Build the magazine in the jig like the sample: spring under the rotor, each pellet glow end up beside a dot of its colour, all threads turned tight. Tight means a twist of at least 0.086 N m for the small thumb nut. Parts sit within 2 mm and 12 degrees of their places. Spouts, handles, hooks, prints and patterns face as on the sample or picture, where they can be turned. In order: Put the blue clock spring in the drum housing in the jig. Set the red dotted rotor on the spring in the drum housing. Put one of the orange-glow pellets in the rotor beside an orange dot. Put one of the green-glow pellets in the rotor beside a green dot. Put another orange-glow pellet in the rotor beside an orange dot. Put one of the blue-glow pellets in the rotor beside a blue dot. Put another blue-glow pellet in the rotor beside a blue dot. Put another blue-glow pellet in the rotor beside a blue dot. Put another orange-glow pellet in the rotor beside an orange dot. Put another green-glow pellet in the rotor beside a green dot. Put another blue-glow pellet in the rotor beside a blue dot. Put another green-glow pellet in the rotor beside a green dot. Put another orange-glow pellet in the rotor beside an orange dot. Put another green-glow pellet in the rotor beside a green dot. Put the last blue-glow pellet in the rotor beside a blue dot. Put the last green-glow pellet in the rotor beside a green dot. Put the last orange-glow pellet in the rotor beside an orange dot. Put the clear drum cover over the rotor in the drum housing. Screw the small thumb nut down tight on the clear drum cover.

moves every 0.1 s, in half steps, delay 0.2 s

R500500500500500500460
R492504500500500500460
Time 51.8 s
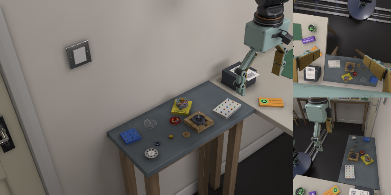C537 R588687503500600500419500441176e611520422

R476510498500500500460
R451520497500500500460
R428528496500500500460
R411536495500500500460
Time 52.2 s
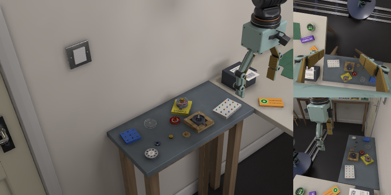C537 R584689503500600500419500441143e609521422

R404538493500500500460
R403538495501500501460
R403538495501500501460
R401540493500500503460
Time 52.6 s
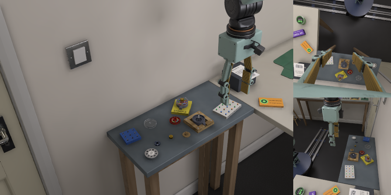C537 R565696502501600499419501441085e598526426

R401540493501500504470
R404538493
R404538493
R403538495
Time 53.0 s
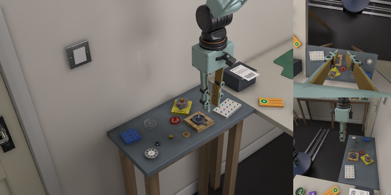C537 R544705501501600500419501442034e584534429

R403540495500500503500
R403538495
R403540495
R405540495
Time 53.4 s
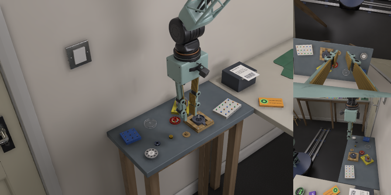C537 R523713500502600499419501442034e570543432

R410542496
R424548497
R439556496
R460566498
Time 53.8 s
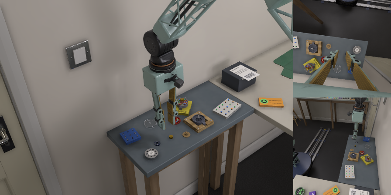C537 R503722499502600499419501442034e556554433

R476576500
R490568501
R497552503
R501528501
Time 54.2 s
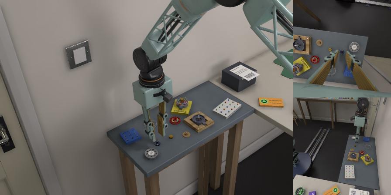C537 R495737498502600499419501442034e547566436

hold
R503502500501502501500
hold
hold
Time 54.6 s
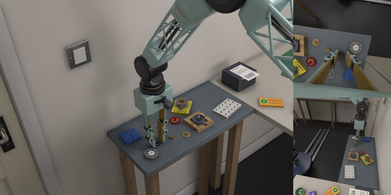C537 R495742499500600500419500442034e546570438

R500504500
R500508503
R500512503
R499508501
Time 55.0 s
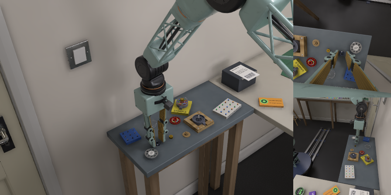C537 R495743499500600500418500442034e546570438

R500504500
hold
R500500500500500500486
hold
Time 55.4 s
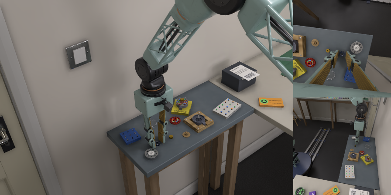C537 R495744499500600500418500442034e545572439

hold
hold
hold
hold
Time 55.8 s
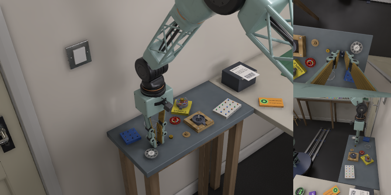C537 R495744499500600500418500442023e545572439

R500484500
R501466501
R507446505
R514442509500502500500
R529446517
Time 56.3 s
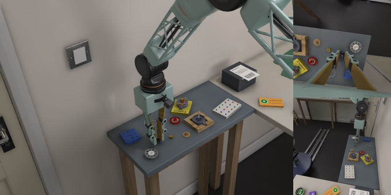C537 R495739499500600500418500442022e546569438

R544460527
R561480542
R574490551499502499500
R583496557
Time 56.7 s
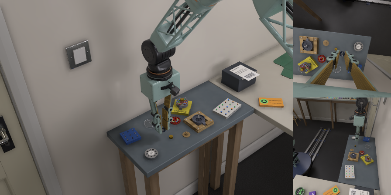C537 R502729504500600501418500443022e553561437

R585500557
R587500559501502499500
R587502559
R581502553
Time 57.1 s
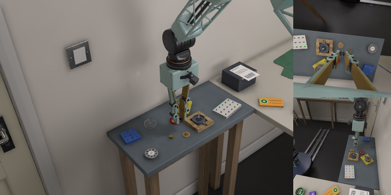C537 R520728516499600500417499444022e564560444

R569506545
R545510532501502499500
R523516517
R507516505
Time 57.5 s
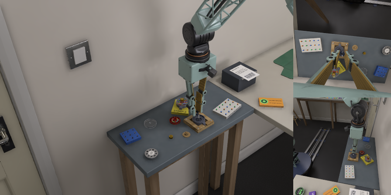C537 R537729526499600500417499444022e575561451

R501512501
R500506500
R499504499
R499502499
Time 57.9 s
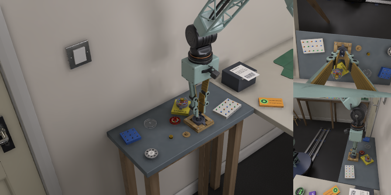C537 R539732528500600500416500445022e576563453

R500502500
hold
hold
R500508500
R501516499
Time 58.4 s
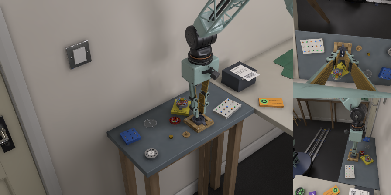C537 R539733528500600500416500445022e576564453

R501518499
R500516500
R500512500
R500510500
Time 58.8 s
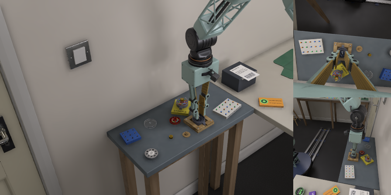C537 R539735527500600500416500445022e575565454

R500504500
R500504500500500500510
R500502500500500500506
R500500500
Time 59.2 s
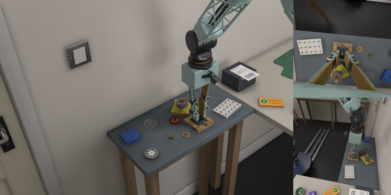C537 R539737527500600500416500445022e575567455

hold
hold
hold
hold
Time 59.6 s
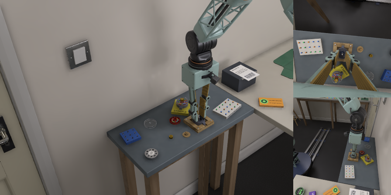C537 R539738527500600500416500445029e575567455

hold
R500486500
R497472500
R484464501500502500500
R467468506
R442478510499502499500
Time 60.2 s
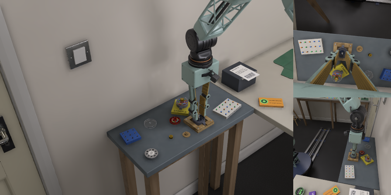C537 R539735527499600500416500445029e575565454

R423486514
R417504514
R426518511500502500500
R447534511
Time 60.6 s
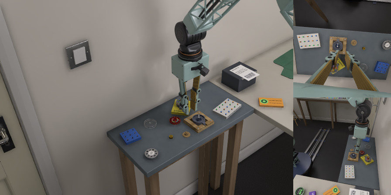C537 R527729530500600500416500446029e570566452

R466546507503502503500
R486544502503502503500
R496534501
R501518501
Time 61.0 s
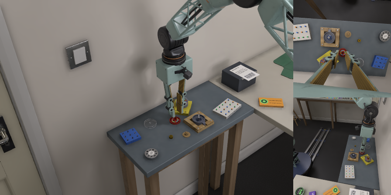C537 R515736532501600499415501447029e562576454

hold
hold
R500500500
R500504500
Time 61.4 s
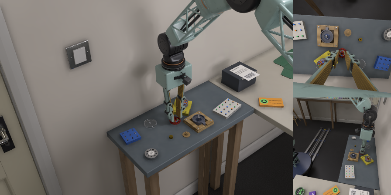C537 R515740532500600500415500448029e561579455

R500508500
R500514500
R500512500
R500508500
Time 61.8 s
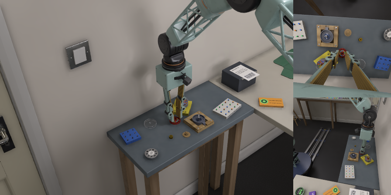C537 R515741532500600500415500448029e561579455

hold
R500500500500500500483
hold
hold
